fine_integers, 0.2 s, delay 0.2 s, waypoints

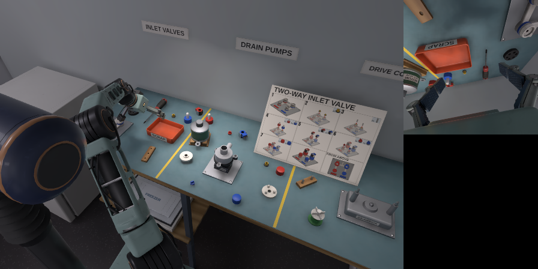R 629 387 108, 58 1 -81, 0 100 0, 138. Base. Camera -177 -226 868, 68 30 -68, 38 -92 -2
62870,38712,10751,-33,25221,68,13798,0,0,0

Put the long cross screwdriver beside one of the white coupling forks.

62839,38622,10818,-25,25211,67,13800,3117,5448,-321
